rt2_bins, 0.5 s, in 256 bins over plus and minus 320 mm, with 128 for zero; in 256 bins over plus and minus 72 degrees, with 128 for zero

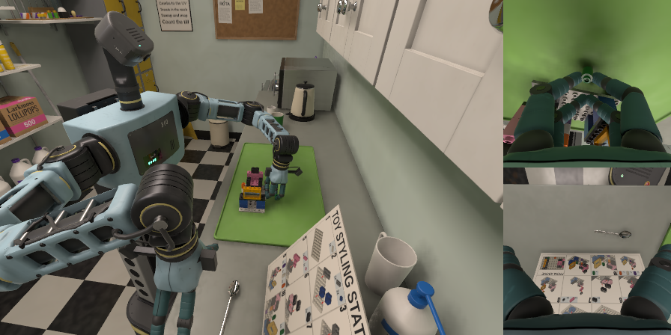R 466 -351 222, 0 0 -100, -25 97 0, 112, tips 19 -95 113, 19 94 113, -19 94 113, -19 -94 113. L 453 175 33, -15 -9 -98, 53 -85 0, 9, tips 18 13 130, 19 -13 131, -19 -6 130, -19 4 130. Base. Camera 646 -520 636, -31 77 -55, 93 37 0

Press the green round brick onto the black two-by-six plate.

0 128 128 128 128 128 128 0 128 128 128 128 128 128 128 128 128 128 128 128 117 121 167 128 128 117 255 128 128 128 128 128 128 128 128 128 128 128 128 128 128 128
